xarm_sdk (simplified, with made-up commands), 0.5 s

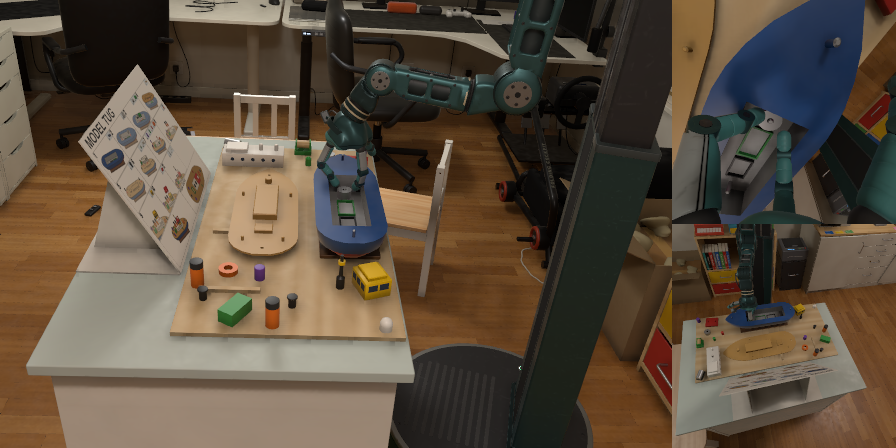R 399 36 73, -9 -8 -99, -94 -34 11, 93, tips 0 -34 150, 99 57 134, -14 8 154. Base. Camera 105 1292 716, 21 -84 -51, -96 -28 6
arm.set_servo_cartesian([399.1, 36.4, 73.0, 173.6, -2.6, -70.0])
arm.set_gripper_position(534)
arm.move_thumb(0.0, -33.9, 150.3)
arm.move_index(98.7, 57.0, 134.2)
arm.move_middle(-14.1, 8.1, 154.3)
base.move(0.0, 0.0, 0.0)

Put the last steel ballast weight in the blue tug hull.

arm.set_servo_cartesian([399.4, 36.5, 83.8, 173.5, -2.6, -70.0])
arm.set_gripper_position(549)
arm.move_thumb(0.0, -32.9, 151.9)
arm.move_index(99.3, 57.3, 133.7)
arm.move_middle(-17.6, 10.4, 153.3)
